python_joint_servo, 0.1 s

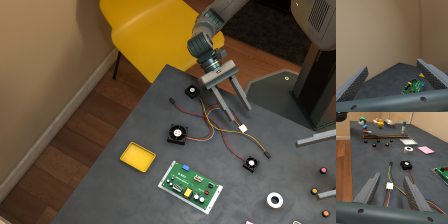R joints 40 7 -44 109 -103 76 -32, 465 194 72, -19 87 -46, 98 21 0, 60. L joints -33 51 68 139 -103 45 9, 457 516 306, 99 -16 -7, -15 -99 4, 128. Torso joints 623. Camera 883 756 1248, -15 -48 -86, -93 36 -4
right.servo_j([0.692, 0.121, -0.769, 1.899, -1.797, 1.322, -0.558])
right.gripper.move(0.060)
left.servo_j([-0.582, 0.893, 1.188, 2.425, -1.795, 0.793, 0.166])
left.gripper.move(0.128)
torso.move(0.623)

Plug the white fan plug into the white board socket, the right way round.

right.servo_j([0.689, 0.119, -0.781, 1.886, -1.803, 1.322, -0.567])
left.servo_j([-0.582, 0.893, 1.187, 2.424, -1.795, 0.793, 0.165])
